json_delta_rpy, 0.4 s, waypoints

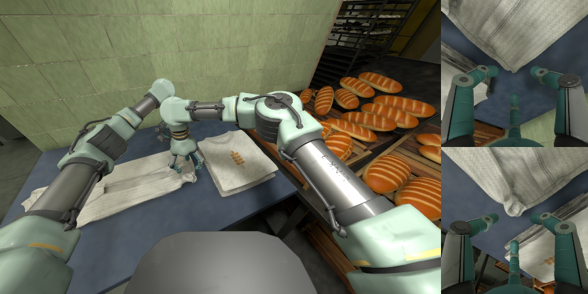R 499 132 110, 0 0 -100, 68 -73 0, 62, tips 0 -39 147, 34 20 147, -34 20 146. L 673 213 110, 7 0 -100, -15 99 -1, 63, tips 0 39 146, 34 -20 147, -34 -20 147. Base. Head 0 42. Camera 111 2 561, 74 0 -67, 0 -100 0

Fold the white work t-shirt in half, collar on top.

{"right": {"position": {"x": 10.2, "y": 3.3, "z": -87.4}, "rotation": {"roll": 0.1, "pitch": -0.4, "yaw": 4.7}, "thumb": {"thumb_x": 0.0, "thumb_y": -0.2, "thumb_z": 0.1}, "index": {"index_x": -0.2, "index_y": -0.1, "index_z": 0.0}, "middle": {"middle_x": 0.0, "middle_y": 0.1, "middle_z": -0.1}}, "left": {"position": {"x": 16.2, "y": -9.1, "z": -84.9}, "rotation": {"roll": 0.2, "pitch": 0.1, "yaw": -4.3}, "thumb": {"thumb_x": 0.0, "thumb_y": 0.6, "thumb_z": -0.2}, "index": {"index_x": 0.0, "index_y": -0.1, "index_z": -0.3}, "middle": {"middle_x": 0.1, "middle_y": 0.0, "middle_z": 0.1}}, "base": {"forward": 0.0, "left": -0.1, "turn_left": 0.0}}
